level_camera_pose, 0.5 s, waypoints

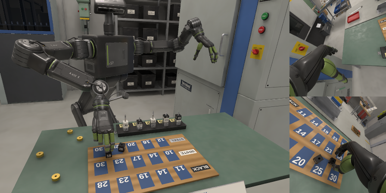R -128 420 588, 1 100 -1, 30 -1 -95, 35, tips 15 22 124, 24 72 125, 6 72 125, -10 40 66, -22 39 60. L 353 143 1060, 0 100 0, -71 0 70, 96, tips 15 12 123, 21 -106 124, 4 -106 125, -13 -107 122, -28 -104 102. Base. Camera 480, 1 34 94, 100 -3 0
R468605397501600499530499405035t500500500i500500500m500500500r500500500l500500500 L588536515500600500429500570096t500500500i500500500m500500500r500500500l500500500 B500500500

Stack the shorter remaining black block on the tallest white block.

R468609397501600499532499405035m500501500
